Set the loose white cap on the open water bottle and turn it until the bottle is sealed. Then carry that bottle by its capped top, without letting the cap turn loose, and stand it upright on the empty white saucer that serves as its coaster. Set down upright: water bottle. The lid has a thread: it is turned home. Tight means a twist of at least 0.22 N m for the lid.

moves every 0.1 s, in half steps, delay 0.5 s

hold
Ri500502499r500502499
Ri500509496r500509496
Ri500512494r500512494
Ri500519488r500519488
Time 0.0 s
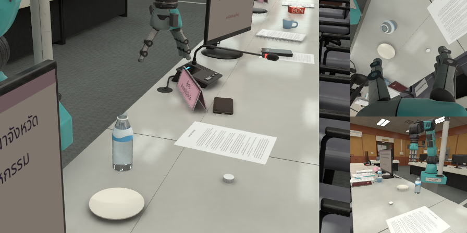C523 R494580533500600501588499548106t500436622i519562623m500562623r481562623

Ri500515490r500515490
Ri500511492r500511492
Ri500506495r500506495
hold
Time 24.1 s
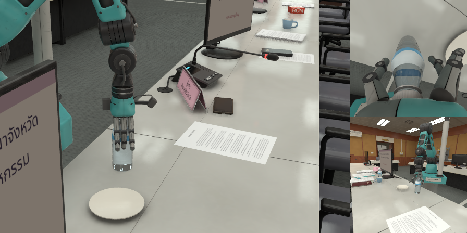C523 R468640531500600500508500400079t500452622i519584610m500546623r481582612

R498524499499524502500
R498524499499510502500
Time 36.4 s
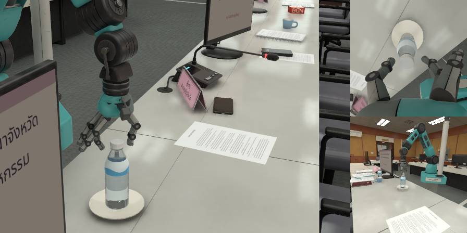C523 R469619482500600500409500459056t500463622i519584611m500534623r481579614

R500434500
R500434500
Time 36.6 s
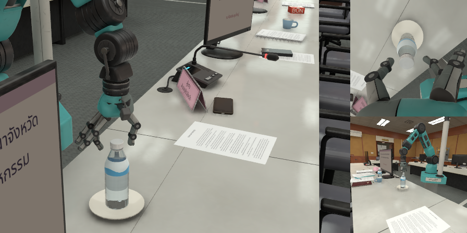C523 R469619482500600500409500459059t500462622i519585610m500536623r481583611

R500450500i500502498
R500472500
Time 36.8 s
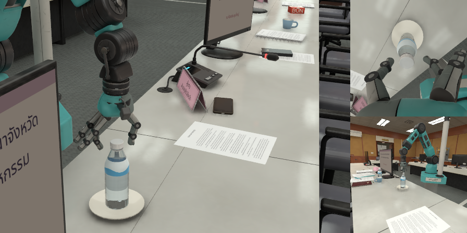C523 R469619482500600500409500459059t500462622i519585609m500536623r481586609

R502488501
hold
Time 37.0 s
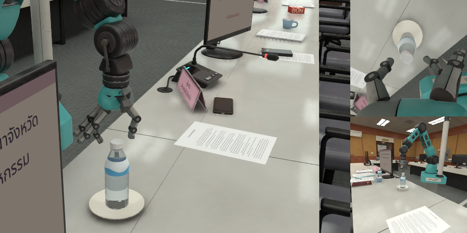C523 R469613482500600500409500458059t500462622i519585610m500536623r481586609

hold
hold
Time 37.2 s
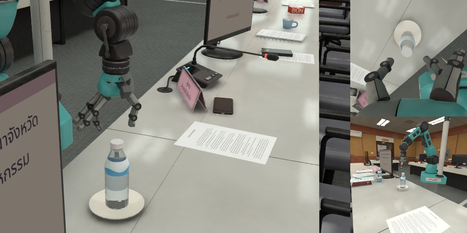C523 R469606482500600500409500458059t500462622i519585610m500536623r481586609

hold
hold
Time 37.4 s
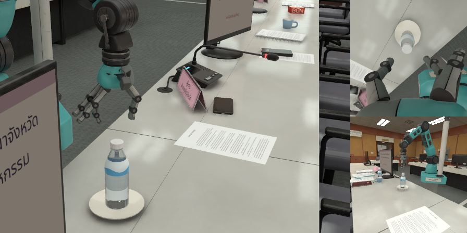C523 R469602482500600500409500458059t500462622i519585610m500536623r481586609

hold
hold
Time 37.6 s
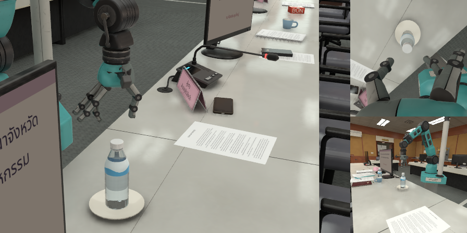C523 R469602482500600500409500458059t500462622i519585610m500536623r481586609

hold
hold
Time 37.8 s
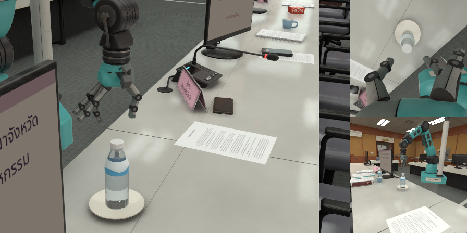C523 R469602482500600500409500458059t500462622i519585610m500536623r481586609

hold
hold
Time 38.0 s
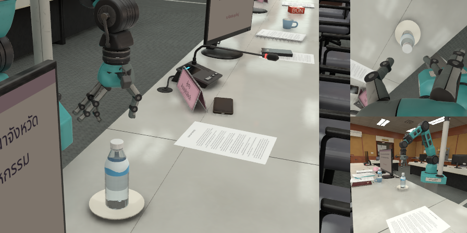C523 R469602482500600500409500458059t500462622i519585610m500536623r481586609

hold
hold
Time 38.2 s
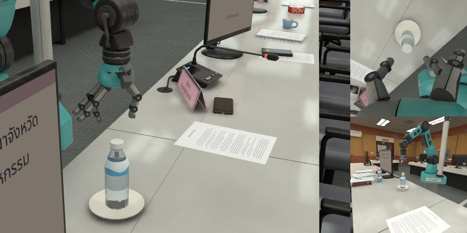C523 R469602482500600500409500458059t500462622i519585610m500536623r481586609

done
